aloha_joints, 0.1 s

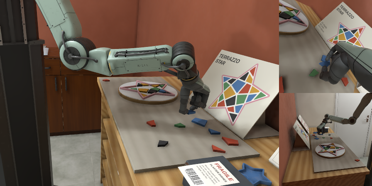R joints -28 20 81 30 -79 -56, 531 366 66, 0 0 -100, 11 99 0, 12, tips 22 34 129, 23 77 131, 8 53 76, -13 50 68. Torso joints 784. Base. Camera 854 -369 409, -58 74 -34, 77 63 7
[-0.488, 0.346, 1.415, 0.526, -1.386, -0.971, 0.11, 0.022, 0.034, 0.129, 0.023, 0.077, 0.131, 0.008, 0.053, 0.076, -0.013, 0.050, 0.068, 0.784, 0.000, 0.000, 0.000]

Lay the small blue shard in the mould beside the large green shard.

[-0.625, 0.249, 1.558, 0.389, -1.292, -0.659, 0.00, 0.022, 0.037, 0.127, 0.023, 0.073, 0.129, 0.008, 0.053, 0.076, -0.013, 0.051, 0.067, 0.784, 0.000, 0.000, 0.000]
